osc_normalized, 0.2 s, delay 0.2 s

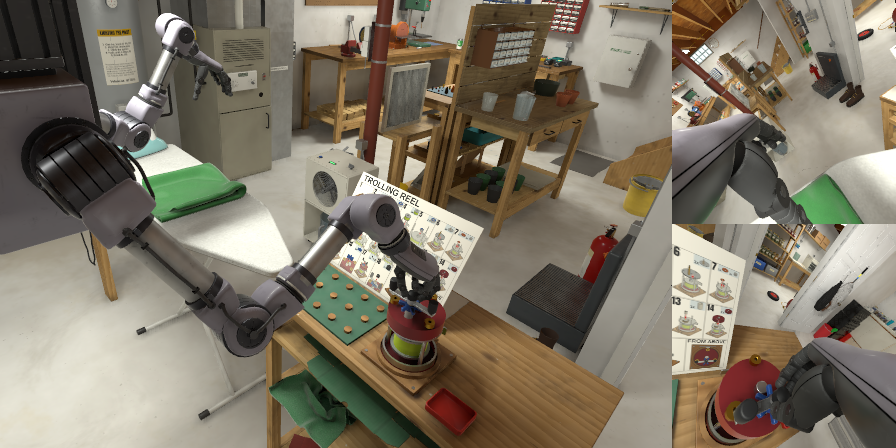R 551 -469 208, 1 1 -100, 71 -70 0, 17, tips 15 31 124, 22 63 125, 5 64 125, -11 40 61, -27 38 56. L 593 425 416, 0 0 -100, -100 0 0, 96, tips 15 12 123, 26 -105 124, 5 -106 125, -16 -106 122, -40 -102 103. Base. Camera -108 -871 805, 61 61 -51, 73 -68 7

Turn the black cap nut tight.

[0.000, 0.000, 0.000, 0.003, -0.005, 0.554, 0.57, -0.001, -0.007, 0.002, 0.001, 0.013, -0.002, 0.000, 0.012, -0.002, 0.000, 0.000, 0.000, 0.000, 0.000, 0.000, 0.000, 0.000, 0.000, 0.000, 0.000, 0.000, -1.00, 0.000, 0.000, 0.000, 0.000, 0.000, 0.000, 0.000, 0.000, 0.000, 0.000, 0.000, 0.000, 0.000, 0.000, 0.000, 0.000, 0.000, 0.000]
